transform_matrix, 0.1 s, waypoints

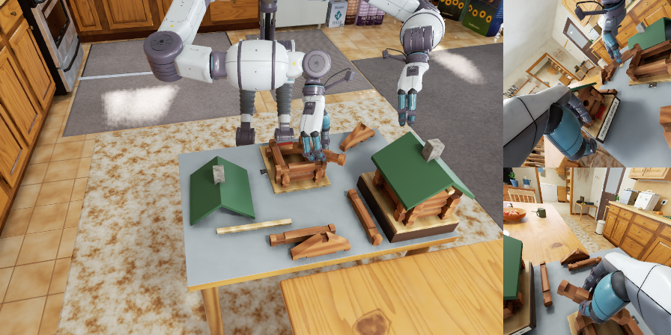R 696 159 145, 12 34 -93, 86 -51 -8, 18, tips 21 40 153, 30 78 154, 6 79 154. L 555 442 173, 31 14 -94, -89 38 -24, 36, tips 22 -30 153, 30 -86 154, 5 -86 154. Base. Camera 1473 -38 823, -72 -2 -69, -2 100 0
right matrix: 0.500 0.858 0.116 0.696 0.791 -0.507 0.342 0.159 0.352 -0.079 -0.933 0.145; gripper: 0.018; thumb: 0.021 0.040 0.153; index: 0.030 0.078 0.154; middle: 0.006 0.079 0.154
left matrix: -0.327 -0.892 0.313 0.555 -0.912 0.384 0.142 0.442 -0.246 -0.239 -0.939 0.173; gripper: 0.036; thumb: 0.022 -0.030 0.153; index: 0.030 -0.086 0.154; middle: 0.005 -0.086 0.154
base: 0.000 0.000 0.000

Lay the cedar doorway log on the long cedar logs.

right matrix: 0.301 0.953 0.035 0.655 0.887 -0.293 0.358 0.138 0.351 -0.077 -0.933 0.144; gripper: 0.003; thumb: 0.024 0.067 0.143; index: 0.029 0.059 0.147; middle: 0.006 0.069 0.150
left matrix: -0.326 -0.893 0.311 0.555 -0.912 0.384 0.143 0.443 -0.247 -0.237 -0.939 0.173; gripper: 0.037; index: 0.030 -0.087 0.154
base: 0.000 0.001 0.000
